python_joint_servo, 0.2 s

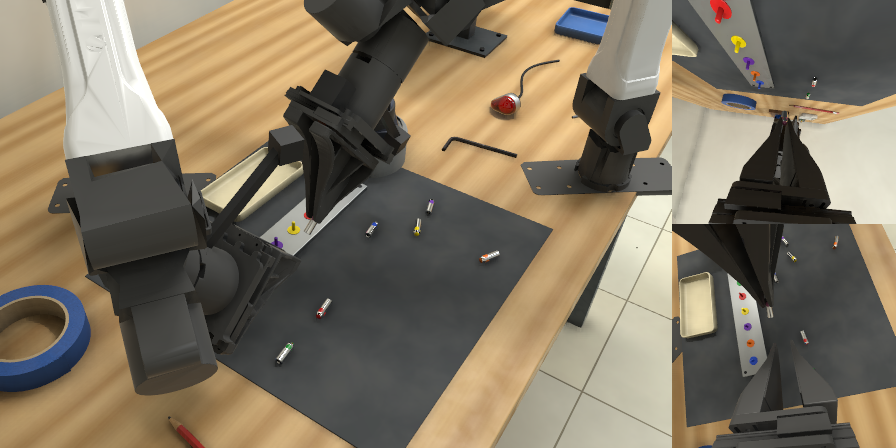R joints 17 22 106 74 57 52, 264 -112 73, -46 44 -78, 67 74 2, 18. L joints 75 0 123 10 111 18, 211 -76 87, 53 -56 -64, 74 67 2, 7. Camera 728 -98 530, -74 6 -67, 7 100 1
right.servo_j([0.288, 0.380, 1.847, 1.298, 0.992, 0.904])
right.gripper.move(0.018)
left.servo_j([1.312, 0.007, 2.153, 0.171, 1.944, 0.306])
left.gripper.move(0.007)

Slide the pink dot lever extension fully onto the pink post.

right.servo_j([0.317, 0.395, 1.761, 1.258, 1.143, 0.930])
left.servo_j([1.344, 0.037, 2.033, 0.398, 1.866, 0.276])
left.gripper.move(0.000)
